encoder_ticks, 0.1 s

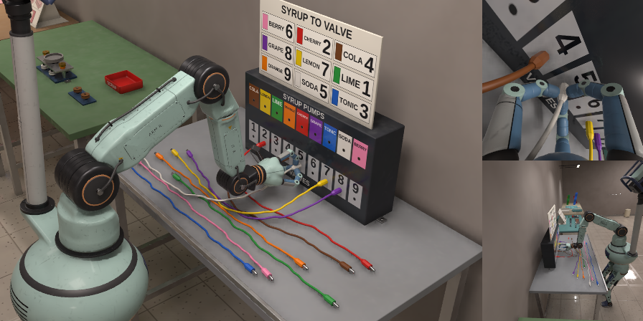R joints 0 53 113 0 -70 60, 658 1 69, 98 0 -20, 10 -86 50, 11, tips 0 -14 131, 13 7 131, -11 6 131. Torso joints 305. Base. Camera -477 -1204 1101, 52 68 -52, 79 -61 0
2046,2653,3332,2052,1251,2726,11,0,-14,131,13,7,131,-11,6,131,305,0,0,2048

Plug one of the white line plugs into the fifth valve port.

2046,2653,3333,2052,1252,2726,11,0,-15,131,13,8,131,-12,7,131,305,0,0,2048
